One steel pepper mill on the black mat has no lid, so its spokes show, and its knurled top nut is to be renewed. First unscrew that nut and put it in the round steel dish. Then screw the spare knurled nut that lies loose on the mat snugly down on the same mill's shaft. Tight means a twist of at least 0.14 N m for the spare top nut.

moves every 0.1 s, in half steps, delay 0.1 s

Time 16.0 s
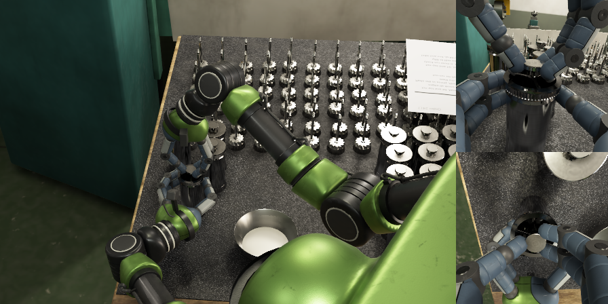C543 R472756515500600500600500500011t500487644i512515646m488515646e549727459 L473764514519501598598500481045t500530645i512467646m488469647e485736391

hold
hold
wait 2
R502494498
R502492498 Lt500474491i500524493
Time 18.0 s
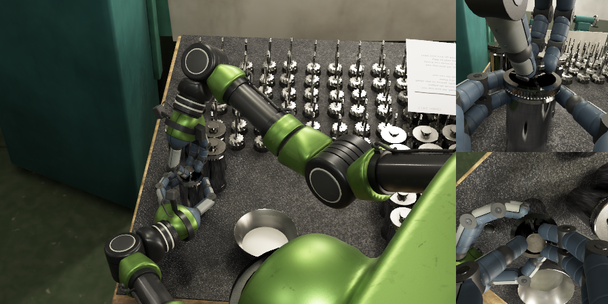C543 R472756515500600500557500582011t500487644i512515646m488515646e542713468 L472764514519502598598500481045t500530645i512467646m488469647e485736391

hold
hold
R500494498502502500500t500512495i500489496m500489496
R500492498502504500500t500499500i500499500m500499500
R500492498502508500500t500499500i500502500m500501500
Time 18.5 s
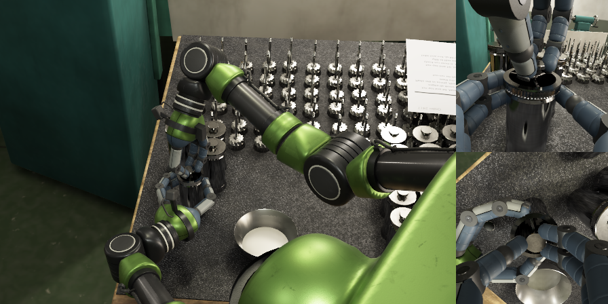C543 R472756515500600500556500583011t500487644i512515646m488515646e542713469 L472764514519502598598500481045t500530645i512467646m488469647e485736391

R500492498500510500500t500498500i500503500m500502500
R502488498500512500500t500497499i500504499m500503499
R502486498500514500500t500497500i500504500m500502499
R502484500500522500500t500497500m500502499
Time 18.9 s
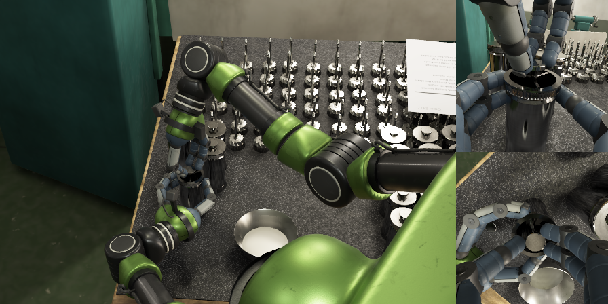C543 R471754515500600500560500580019t500483644i512519646m488519647e543714468 L472764513519502598598500481045t500530645i512467646m488469647e485736391

R502486500500530500500t500497500
R502490500500526500500t500497501m500501500
Rt500497501i500501500
hold
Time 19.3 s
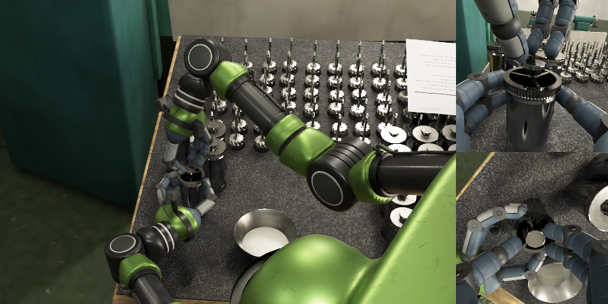C543 R472752515500600500571500571024t500480645i512521646m488521646e544716467 L473764513519502598598500481045t500530645i512467646m488469647e485736391

hold
Rt500499500
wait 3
R502502500
hold
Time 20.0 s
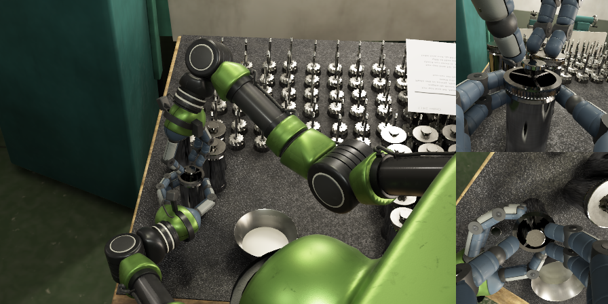C543 R471752515500600500572500570026t500478645i512521646m488521646e544716467 L472764513519502598598500481045t500530645i512467646m488469647e485736391

R502502500
hold
hold
R504498498500516500500t500504500i500496500m500497500
R504496496500534500500i500495500m500496500
